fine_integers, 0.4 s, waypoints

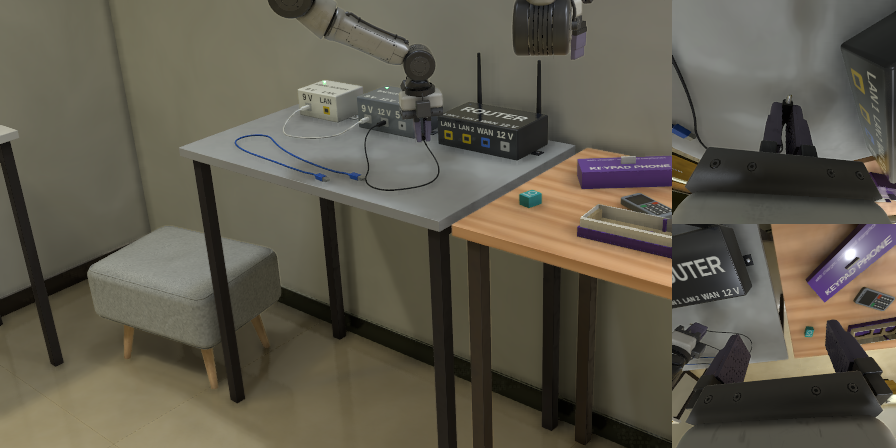R 275 -115 268, 0 0 -100, 0 -100 0, 94. L 195 185 55, 1 0 -100, 73 -69 1, 10. Base. Camera -1382 -1096 741, 64 65 -40, 68 -73 -8
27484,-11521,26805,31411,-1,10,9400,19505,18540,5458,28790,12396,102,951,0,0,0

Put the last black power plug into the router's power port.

27460,-11545,26788,31416,0,0,9400,20772,4665,5288,30935,5131,37,0,4,2,-6
